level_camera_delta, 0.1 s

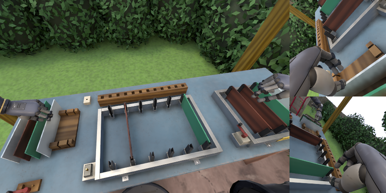R 450 384 321, -49 87 12, -84 -50 21, 10, tips 15 29 125, 15 65 125, 6 43 74, -10 41 66, -21 39 60. L -472 523 307, 7 98 19, -98 11 -18, 18, tips 15 -30 124, 24 -63 125, 6 -63 125, -10 -40 66, -21 -39 60. Base. Camera 660, 0 76 65, 100 0 0

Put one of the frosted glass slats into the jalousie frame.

R500500500500500500499t500501499i500499500m500500500r500500500l500500500 L487522502500500501501t500500499i500500500m500499500r500500500l500500500 B500500500
